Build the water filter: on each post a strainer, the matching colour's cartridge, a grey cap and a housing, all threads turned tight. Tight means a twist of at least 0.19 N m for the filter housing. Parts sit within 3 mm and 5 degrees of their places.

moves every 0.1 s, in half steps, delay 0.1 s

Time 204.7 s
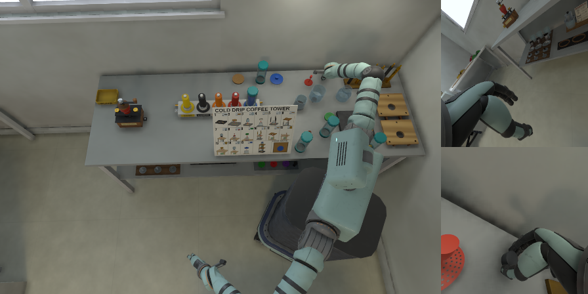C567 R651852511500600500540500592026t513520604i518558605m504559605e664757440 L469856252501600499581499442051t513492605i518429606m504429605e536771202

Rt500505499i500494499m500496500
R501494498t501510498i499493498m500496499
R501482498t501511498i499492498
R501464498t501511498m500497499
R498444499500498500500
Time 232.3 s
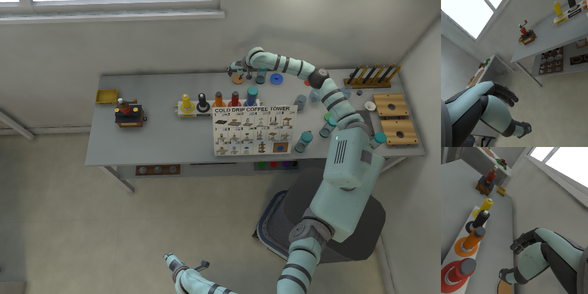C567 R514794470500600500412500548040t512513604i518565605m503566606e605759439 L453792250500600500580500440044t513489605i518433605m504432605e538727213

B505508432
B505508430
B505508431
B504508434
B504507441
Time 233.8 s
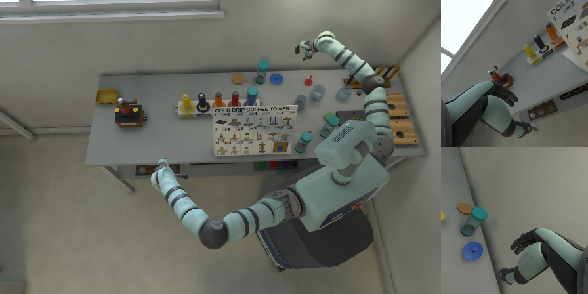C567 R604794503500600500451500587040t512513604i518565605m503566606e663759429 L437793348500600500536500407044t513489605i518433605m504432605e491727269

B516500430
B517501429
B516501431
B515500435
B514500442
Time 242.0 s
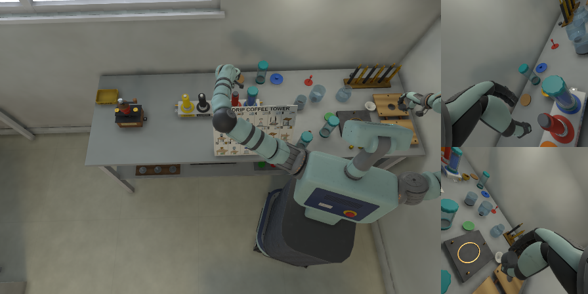C567 R703780415500600500472500596022t513522604i518556605m504556605e748748324 L513792459500600500462500407044t513489605i518433605m504432605e501727370

B486490431
B487492438
B489493446
B491493455
B494495466
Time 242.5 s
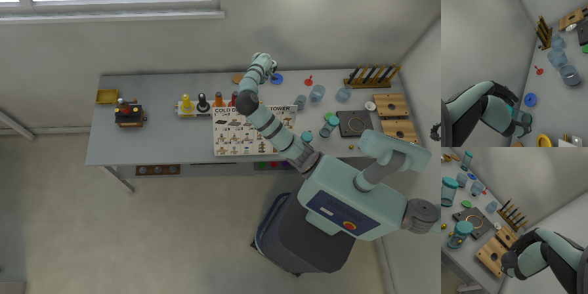C567 R731780375500600500500500600022t513522604i518556605m504556605e749748281 L560792470500600500438500422044t513489605i518433605m504432605e521727387

B496497477
B498498489
B500500493
B502502487
B504504475
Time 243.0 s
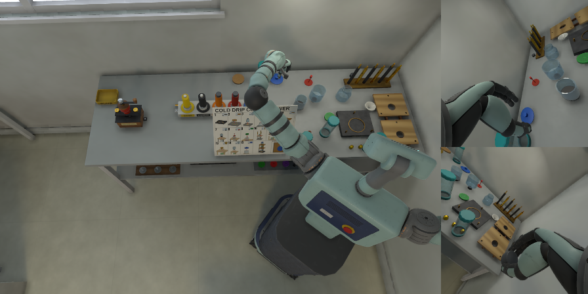C567 R736780363500600500508500600022t513522604i518556605m504556605e747748268 L575792472500600500432500427044t513489605i518433605m504432605e529727392

B506505463
B508506452
B510508443
Rt500510497i499494499 B511509436
B511509430
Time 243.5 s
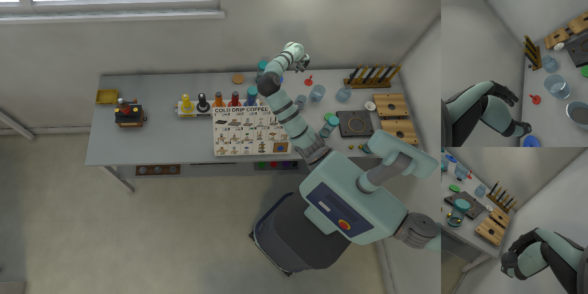C567 R745780348500600500523500597022t513522604i518556605m504556605e741748252 L602792481500600500421500439044t513489605i518433605m504432605e545728410

B512509427
B513509425
B513509426
B512509429
B511509434
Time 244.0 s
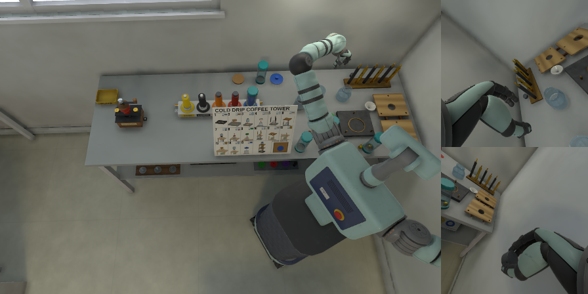C567 R753780321500600500547500588022t513522604i518556605m504557605e723748227 L649792486500600500408500461044t513489605i518433605m504432605e579727433

B510508440
B508507448
B506506458
B505504470
B503502482
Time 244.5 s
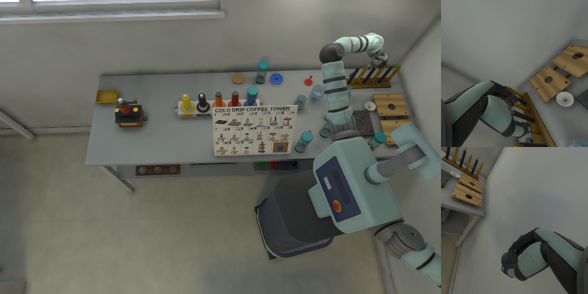C567 R755780296500600500566500575022t513522604i518556605m504557605e705748212 L692793480500600500401500483044t513489605i518433605m504432605e609727444

hold
hold
L495496504m500501500 B500500500
L493496529500498500500t500499500i500501500
L492500557500494500500t500494500i500504500m500502500
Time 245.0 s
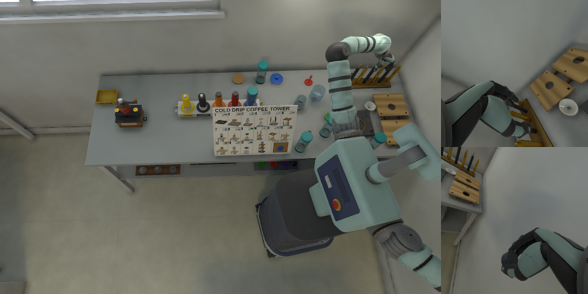C567 R755780290500600500570500572022t513522604i518556605m504557605e702748210 L700792478500600500401500488044t513489605i518433605m504433605e614727445

L488510583500490500500t500498500i500502500m500502500
L484522597500490500500t500497500i500502500
L484542594503490499500t500491498i500506499m500504499
L487564582503492499500t500497500i500502500m500501500
L489582564503494499500t500501500i500499500
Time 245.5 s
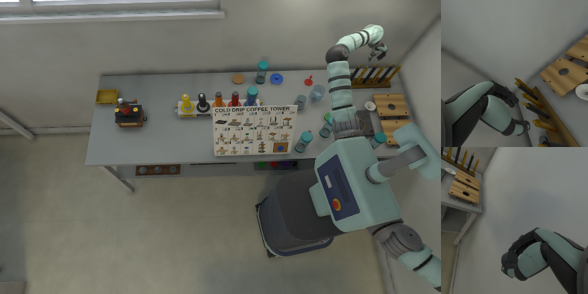C567 R755780290500600500570500572022t513522604i518556605m504557605e702748210 L697798500500600499402500480035t513484604i518437605m504436605e619740452

L490594548502494501500
L492602533i500499500
Re505502503 L496604521503496499500e522586510
L497596512e514588504
L496586507e514584500
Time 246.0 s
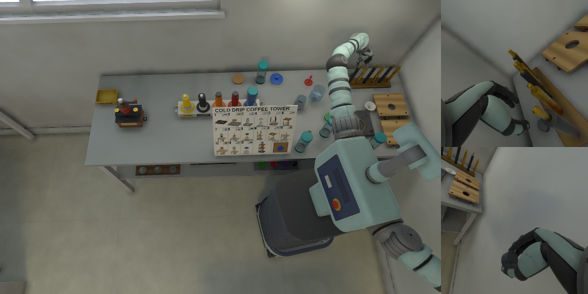C567 R755780290500600500570500572022t513522604i518556605m504557605e702748210 L695825513500600499403500476036t513485604i518436605m504436605e627761457

L496568502e515566495
L498546499e512548496
L499522497e509524497
L499506497
hold
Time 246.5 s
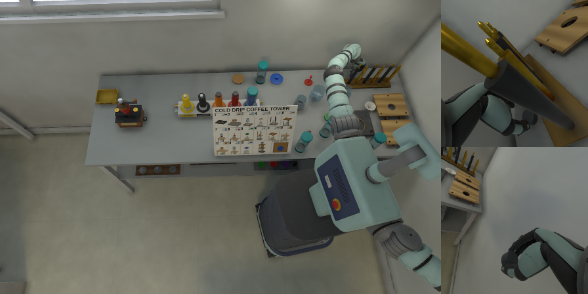C567 R755780290500600500570500572022t513522604i518556605m504557605e702749210 L695843515500600500403500475036t513485604i518436605m504436605e630777456

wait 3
L499494497
hold
hold
L497494498
hold
hold
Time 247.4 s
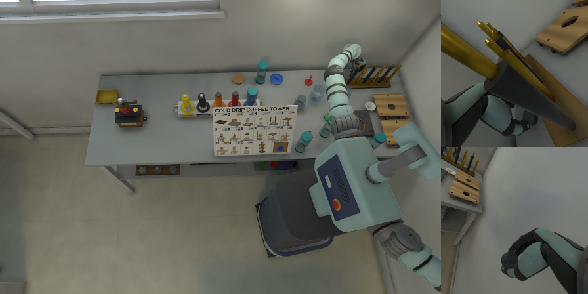C567 R755780290500600500570500572022t513522604i518556605m504557605e702749210 L695842515500600500403500475036t513485604i518436605m504436605e630776456

L499514497
L499532497
L499536497
L498530496t500497500i500503500m500503500
L497516498t500492500i500508500m500509500
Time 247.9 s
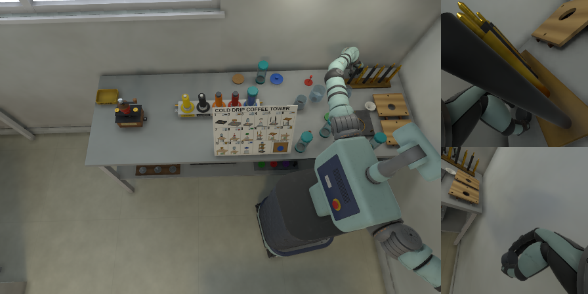C567 R755780290500600500570500572022t513522604i518556605m504557605e702749210 L695849515500600500403500475036t513485604i518436605m504436605e632781455

L498504499t500498500i500501500m500501500
L499500497t500494499i500503499m500502499
Lt500497500i500504500m500504500
Lt500496500i500504500
Lt500502500i500498500
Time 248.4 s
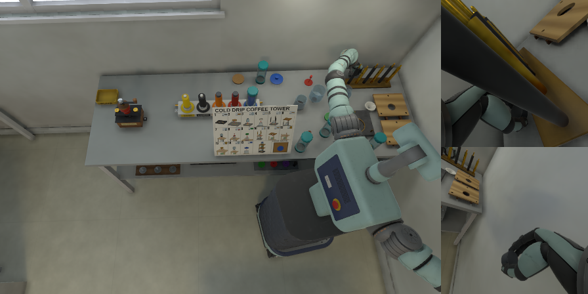C567 R755780290500600500570500572022t513522604i518556605m504557605e702749210 L695852515500600500403500475025t513479604i518442605m504441605e633783454

Lt500496499i500500499m500499499
L497494498t501491498i500503499m500500499
L498480496t501489498i500506499m500501499
L499462497t500494499i500504500
L498444496500502500500t500494499i500505499m500504499
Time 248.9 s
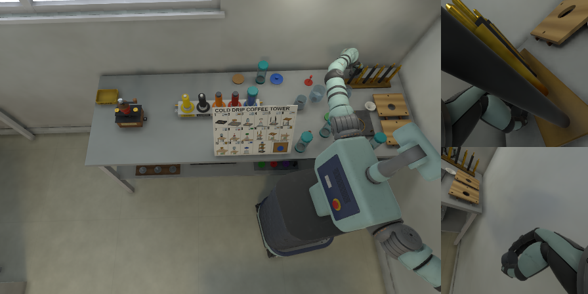C567 R755780291500600500570500572022t513522604i518556605m504557605e702749210 L695850515500600500403500475023t513477604i518442605m504442605e632782455

L498426496500506500500
L501406496500508500500t500492498i499506499
L503388495500508500500i499505499
L507380493500508500500t500490498m500504499
L512380489498510499500i500506499e506440499
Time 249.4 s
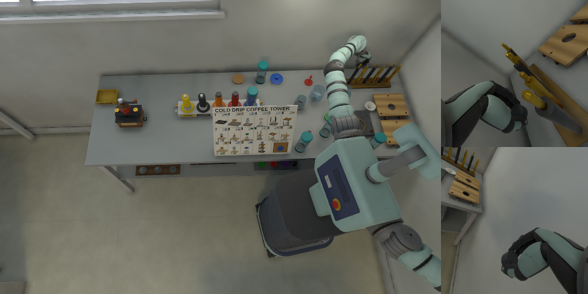C567 R755780290500600500570500572022t513522604i518556605m504557605e702749210 L696825514500600501402500481022t513478604i518443605m504442605e627769457

L519384486498510499500t501489498e513452499
L528390480500510500500
L547412464500510500500t501490497
L567434448500508500500
L577464433500508500500
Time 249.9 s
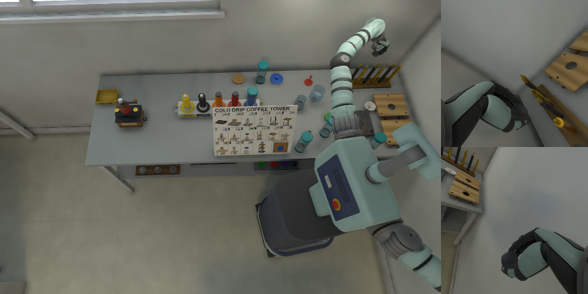C567 R755780290500600500570500572022t513522604i518556605m504557605e702748210 L706797508500600500400500490022t513477604i518443605m504442605e630757456

L581486424500510500500
L578496415499510497500
L572496408499510497500
L562496402498510499500
L554496396500508500500
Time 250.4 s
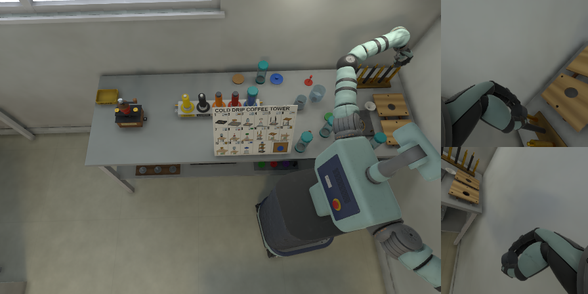C567 R755780290500600500570500572022t513522604i518556605m504557605e702748210 L728795485500600500400500499022t513477604i518443605m504442605e638758456

L544496393501508498500
L535496389498510499500e514498497
L524496387498510499500
L515496386498510499500
L506496392498510499500
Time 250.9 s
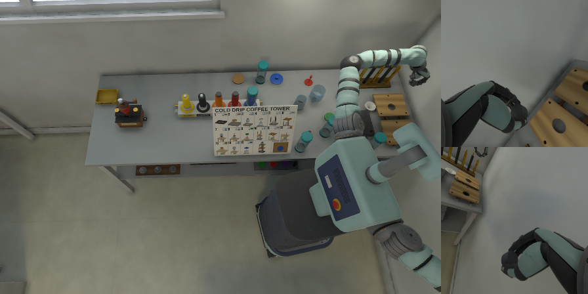C567 R755780290500600500570500572022t513522604i518556605m504557605e702749210 L738795455500600501400500508022t513477604i518443605m504442605e642757455

L499498406498508499500
L498498427498506499500
L496496447499504502500
L497498472499502502500
Rt499509498 L498498492
